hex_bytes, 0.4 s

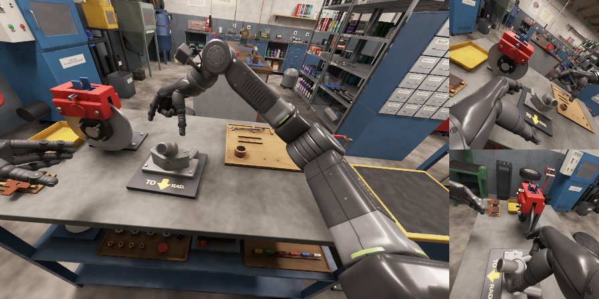R -141 246 400, -21 92 -33, -87 -2 49, 71, tips 15 -12 123, 16 105 123, 6 43 80, -10 40 73, -21 37 69. L -305 253 238, 86 37 36, 42 -9 -90, 96, tips 15 12 123, 21 -106 124, 4 -106 125, -13 -107 122, -28 -104 102. Base. Head -26 28. Camera 436, 6 62 78, 100 -9 0

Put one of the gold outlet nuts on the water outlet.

7F87F07F87CB7EB8946BD7FC8A68137F97418028008017CB8008077C27FE8097DE800800800800800800000800800800800800800800800800800800800800800800800800800800800
